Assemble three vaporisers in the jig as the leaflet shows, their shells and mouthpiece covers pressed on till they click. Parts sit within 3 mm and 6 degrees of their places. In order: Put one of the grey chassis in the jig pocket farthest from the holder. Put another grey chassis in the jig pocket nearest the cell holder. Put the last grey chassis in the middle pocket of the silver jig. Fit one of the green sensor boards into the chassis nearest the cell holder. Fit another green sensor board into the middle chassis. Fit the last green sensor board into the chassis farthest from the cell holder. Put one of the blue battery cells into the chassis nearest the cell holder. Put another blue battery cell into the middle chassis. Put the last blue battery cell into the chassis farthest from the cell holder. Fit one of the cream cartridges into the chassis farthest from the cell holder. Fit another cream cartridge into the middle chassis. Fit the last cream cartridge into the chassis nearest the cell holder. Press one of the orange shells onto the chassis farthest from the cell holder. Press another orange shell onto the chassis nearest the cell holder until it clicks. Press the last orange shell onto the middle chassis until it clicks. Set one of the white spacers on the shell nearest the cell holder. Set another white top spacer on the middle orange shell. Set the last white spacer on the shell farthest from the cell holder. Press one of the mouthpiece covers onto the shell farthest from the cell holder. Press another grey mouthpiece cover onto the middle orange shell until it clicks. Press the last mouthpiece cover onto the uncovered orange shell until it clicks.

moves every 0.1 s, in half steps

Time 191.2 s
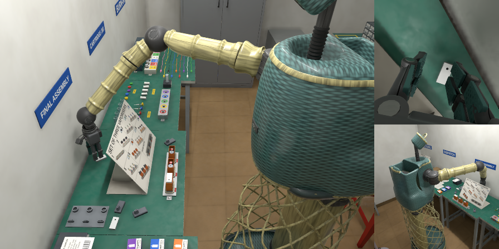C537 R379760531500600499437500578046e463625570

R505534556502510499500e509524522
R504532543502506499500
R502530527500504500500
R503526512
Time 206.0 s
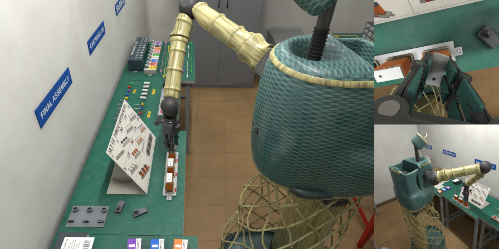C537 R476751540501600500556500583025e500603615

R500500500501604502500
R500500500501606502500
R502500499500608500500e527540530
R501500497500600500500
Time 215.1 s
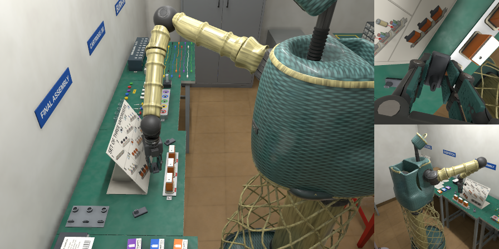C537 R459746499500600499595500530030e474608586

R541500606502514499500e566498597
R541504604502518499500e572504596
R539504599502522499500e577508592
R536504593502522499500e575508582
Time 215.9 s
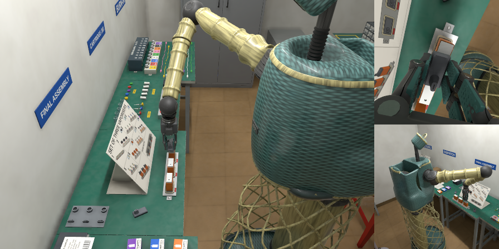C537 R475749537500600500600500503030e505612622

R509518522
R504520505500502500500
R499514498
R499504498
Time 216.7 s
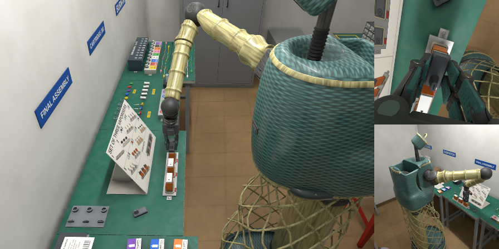C537 R476753540500600500600500499030e506615624

R500508500
R500508500
R500508500
R501508497
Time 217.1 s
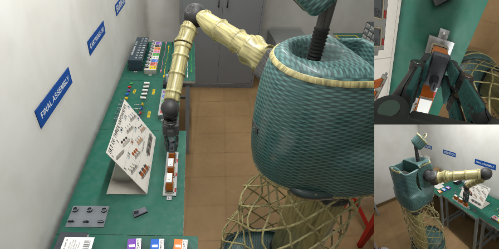C537 R476755541500600500600500499030e505615623

hold
R500502500
hold
hold
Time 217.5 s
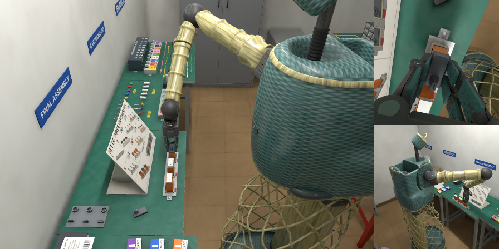C537 R476756540500600500600500499030e505616623

R502506499
R502512499
R500516500
R500522500
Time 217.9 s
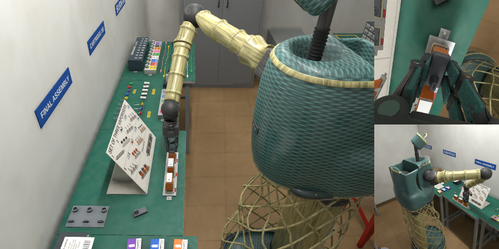C537 R476756540500600500600500499030e504616622

R500526500
R501532502
R503532501
R503532501500502500500
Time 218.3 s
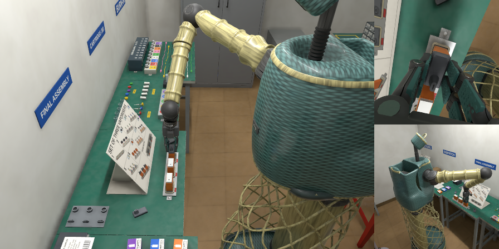C537 R476757540500600500600500500030e504616622

hold
hold
hold
hold
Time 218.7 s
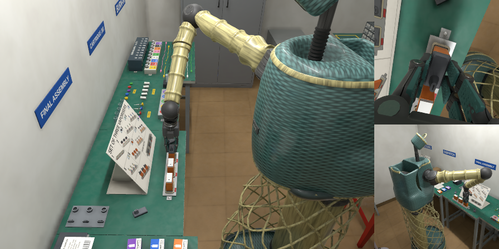C537 R476757540499600501600501499030e503616622

R503514503
R503502503499500498513
R501498502
hold
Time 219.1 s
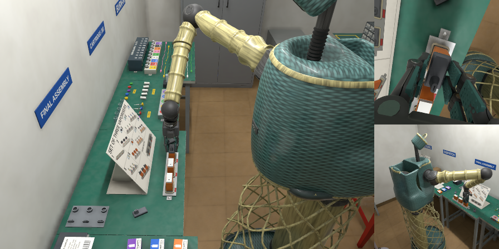C537 R476757540500600500600500499034e504616622

hold
R502494499
R502476499
R501456502
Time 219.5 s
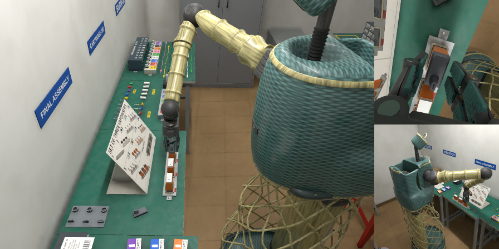C537 R476755540500600500600500499043e505615623

R499444509500490500500e539478523
R500446515500474500507
R498468511500444500500
R498490505500414500500
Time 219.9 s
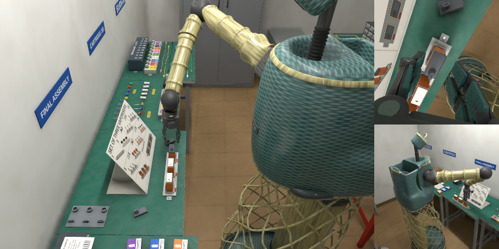C537 R476744543500600500598500522050e513609627

R497500499500400500500e480470478
R499500498502396499500
R502500499500396500500e476466471
R501500502500396500500
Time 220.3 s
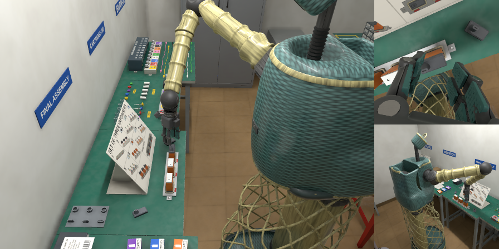C537 R476744543500600500555500584050e508602621

R498494518500416500500e499468487
R493488537500444500500e525474509
R494492550500458500500e533482517
R495502553500462500500e527488515
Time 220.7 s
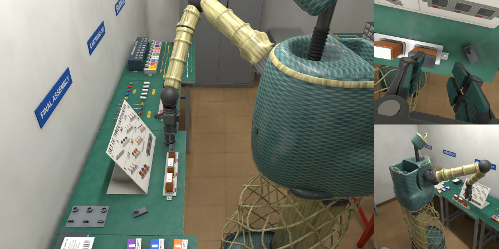C537 R475743550500600499508501600050e511596622

R494514550502462499500e517494511
R491520549502462499500
R492524546502462499500
R496530545501462502500
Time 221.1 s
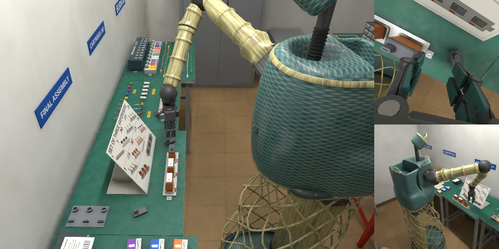C537 R473747561500600500479500598050e514595623

R495534543501462502500
R494534539500462500500e494510500
R493536537502462499500e489514498
R496540534500462500500
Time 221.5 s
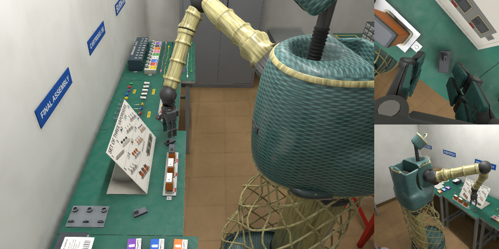C537 R472755570500600500452500588050e513597623

R498542529500468500500
R498542522501474502500
R498536511501484502500
R500528504
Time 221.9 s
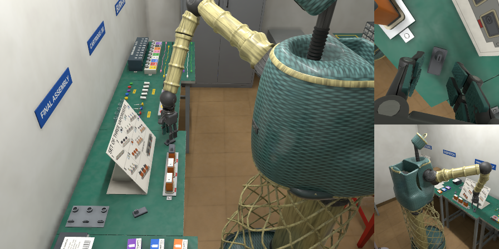C537 R471764575500600500435500576050e508602622

R502516499
R499506498500500500500
R499500498
hold
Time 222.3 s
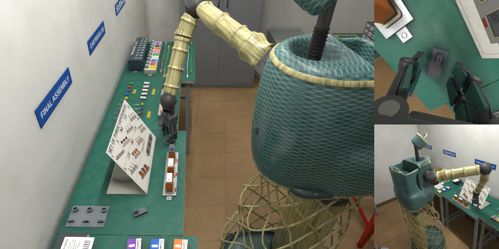C537 R472767575500600500435500576050e507603621

hold
R502510499e499512503
R501524497e492524501
R501534497e487530499
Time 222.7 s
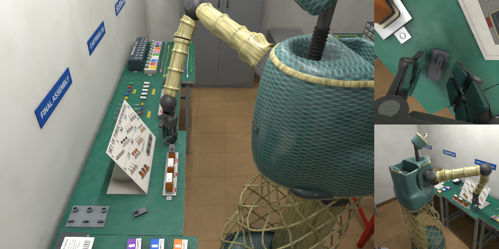C537 R472770575500600500435500576050e506606621

R499534498e486528497
R502524499
R502510499
R499502498
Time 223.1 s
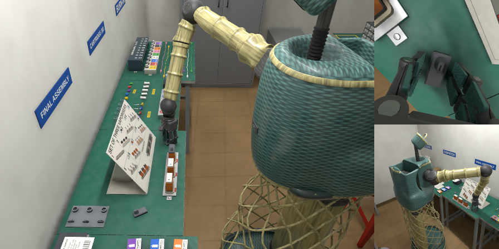C537 R472775575500600500435500576050e504610621

hold
hold
R502500499500500500467
hold
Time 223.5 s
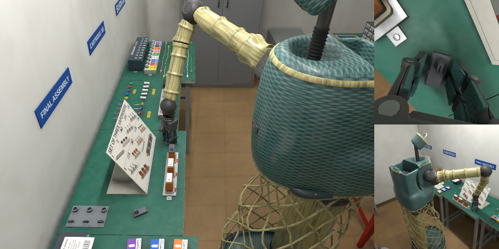C537 R471775575500600500435500576045e503610621

hold
hold
R499498498
R499482496500496500500
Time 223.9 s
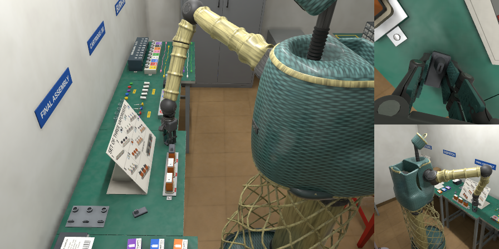C537 R472775575500600500435500576030e503610621

R499460492500490500500
R499440481500482500500
R501426470502476499500e507438484
R498418456502472499500
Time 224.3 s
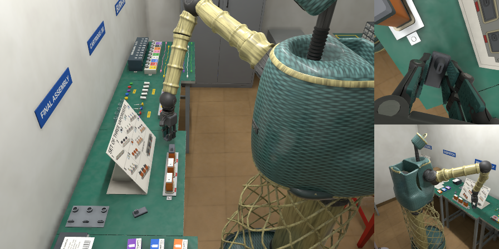C537 R471761570499600500424500565030e505600619

R500416444502470499500
R502422433502468499500
R506432422499466498500e485442456
R508446411499466498500e475460454
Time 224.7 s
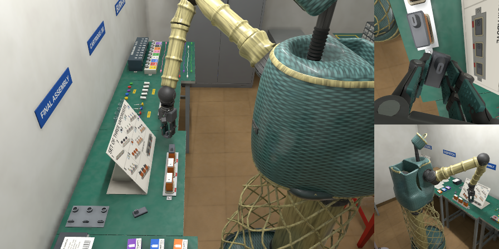C537 R472745555500600500411500545030e503585610

R512462405499468498500e462472446
R513482401500468500500e448486439
R513498396498468501500e440502433
R513510402497470499500e437512432
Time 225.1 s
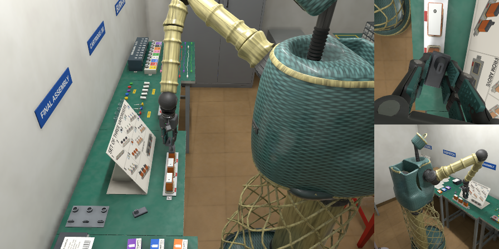C537 R474741533500600501402500522030e492581596

R511516412497472499500e440520435
R507524424498476501500e445526442
R503528437498480501500e452530448
R501532454498484501500e461532461
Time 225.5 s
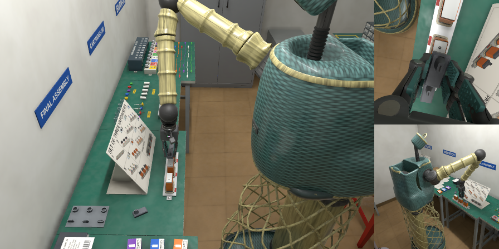C537 R476747518500600500400500504030e479586582

R502534471500490500500e472534477
R501530487e481532490
R500522496
R500512500498500501500
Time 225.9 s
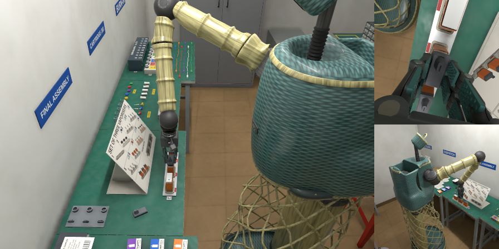C537 R476752515500600500400500502030e475593578

hold
hold
R502504499
R501506497
